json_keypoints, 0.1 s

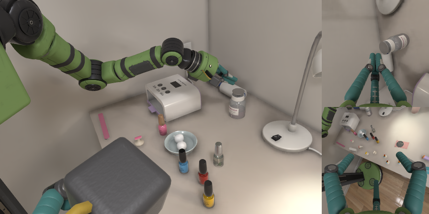R 475 -85 320, 2 75 -67, 100 5 8, 102. L 492 551 146, 71 41 -58, -23 -63 -74, 2. Camera 550 -149 517, -35 76 -55, 93 34 -13
{"right": {"points": [472.7, -174.5, 399.4, 414.0, -88.2, 314.4, 535.3, -81.6, 324.6]}, "left": {"points": [407.2, 501.7, 214.8, 489.5, 544.1, 137.7, 494.6, 558.0, 153.9]}}

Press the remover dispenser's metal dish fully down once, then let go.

{"right": {"points": [472.8, -174.7, 399.3, 413.9, -88.4, 314.4, 535.3, -81.8, 324.5]}, "left": {"points": [422.7, 511.2, 197.7, 505.4, 554.2, 121.5, 510.1, 566.8, 136.3]}}
